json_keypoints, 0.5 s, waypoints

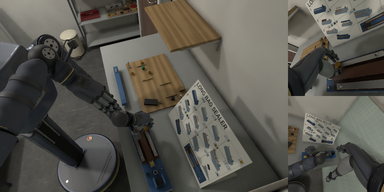R 440 29 439, 0 0 -100, 100 0 0, 96, tips 15 -12 123, 21 106 124, 4 106 125, -13 107 122, -28 104 102. L 547 131 91, 0 0 -100, -61 -79 0, 29, tips 15 -25 124, 24 -69 125, 6 -69 125, -10 -40 66, -21 -39 60. Camera 728 -245 931, -24 55 -80, 95 30 -8
{"right": {"points": [439.9, 29.0, 558.9, 381.9, 29.1, 438.9, 497.9, 29.1, 438.9], "thumb": [14.9, -12.0, 123.1], "index": [21.1, 105.6, 124.2], "middle": [3.9, 106.3, 125.3], "ring": [-12.5, 106.7, 121.6], "little": [-28.1, 104.3, 102.2]}, "left": {"points": [546.3, 131.0, 211.1, 531.7, 112.0, 91.0, 561.5, 150.5, 91.2], "thumb": [14.7, -25.2, 124.3], "index": [23.8, -68.8, 125.4], "middle": [6.2, -68.9, 125.3], "ring": [-9.8, -40.2, 65.7], "little": [-21.4, -39.0, 59.5]}}

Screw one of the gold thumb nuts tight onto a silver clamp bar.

{"right": {"points": [440.1, 29.1, 558.8, 382.0, 29.1, 438.8, 498.0, 29.2, 438.8]}, "left": {"points": [546.4, 130.9, 210.0, 535.6, 117.1, 89.9, 557.9, 145.8, 90.0], "thumb": [14.8, -31.5, 124.4], "index": [23.9, -61.4, 125.4], "middle": [6.2, -61.5, 125.4], "ring": [-9.8, -40.1, 65.3], "little": [-21.2, -39.1, 59.6]}}
